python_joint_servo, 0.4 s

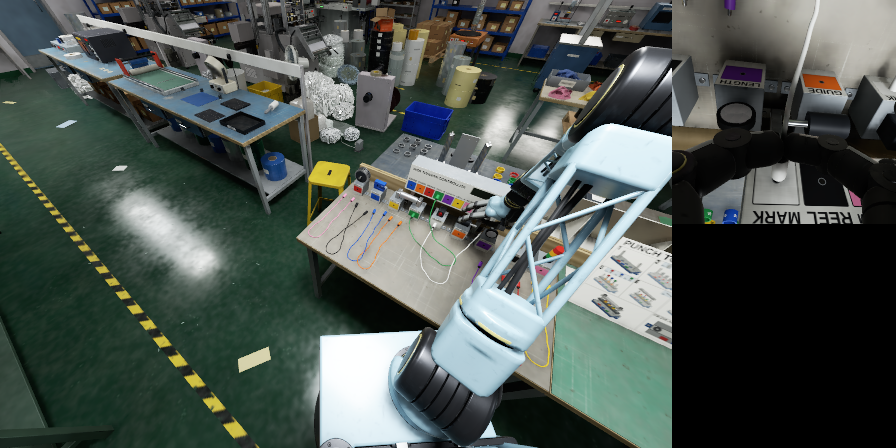R joints 42 35 -1 106 14 25 -112, 604 -466 183, 26 -11 -96, 54 84 5, 0, tips 0 -12 158, 30 95 176, 0 8 161, -30 96 176. Torso joints 543. Base. Camera 18 199 901, 65 -3 -76, -5 -100 0
arm.servo_j([0.738, 0.603, -0.010, 1.855, 0.248, 0.430, -1.949])
arm.gripper.move(0.000)
arm.move_thumb(0.000, -0.012, 0.158)
arm.move_index(0.030, 0.095, 0.176)
arm.move_middle(0.000, 0.008, 0.161)
arm.move_ring(-0.030, 0.096, 0.176)
torso.move(0.543)
base.move(0.000, 0.000, 0.000)

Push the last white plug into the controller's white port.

arm.servo_j([0.732, 0.621, -0.014, 1.819, 0.243, 0.447, -1.939])
arm.move_thumb(0.000, -0.006, 0.154)
arm.move_middle(0.000, -0.004, 0.154)
arm.move_ring(-0.030, 0.095, 0.176)
